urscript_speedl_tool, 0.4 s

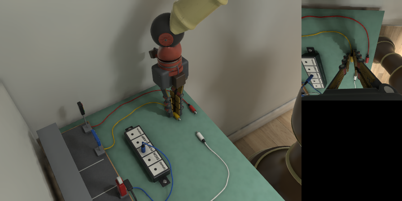R 47 712 564, 7 99 -9, 83 -1 56, 11. Camera 734, -2 76 64, 100 3 0

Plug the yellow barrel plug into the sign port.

speedl(in_tool([-0.012, -0.005, -0.038, 0.03, 0.18, -0.07]), a=5)
rq_move(255)
